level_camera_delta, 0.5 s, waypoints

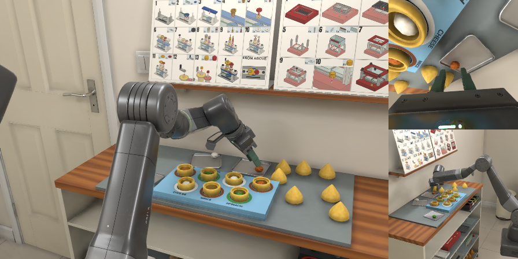R 177 499 1026, 50 85 18, -33 -1 94, 34. Base. Camera 1385, -1 35 94, 100 4 0

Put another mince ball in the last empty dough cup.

R503506509499508501500
